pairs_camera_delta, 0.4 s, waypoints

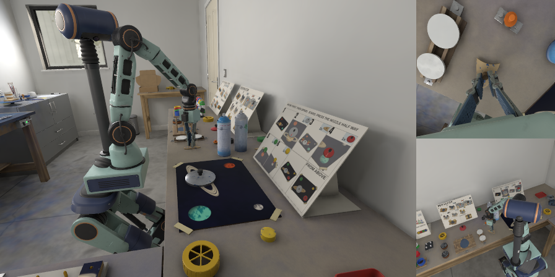R -91 21 1146, 3 94 34, 82 17 -54, 14. Base. Camera 1256, -3 -94 -34

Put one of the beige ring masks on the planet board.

position x=-1 y=-12 z=-5 grip=-6 | base forward=+0 left=+0 turn_left=+0.0
